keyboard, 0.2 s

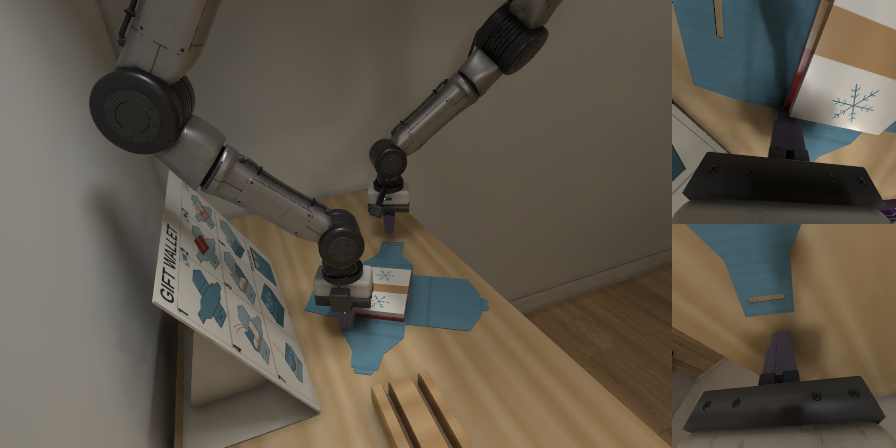R 88 487 840, 1 100 3, -98 0 18, 0. L -24 502 540, 0 100 0, 98 0 -18, 0. Base. Camera 516, -4 49 87, 100 9 0

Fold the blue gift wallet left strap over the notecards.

R> d5 f5 s5 e2
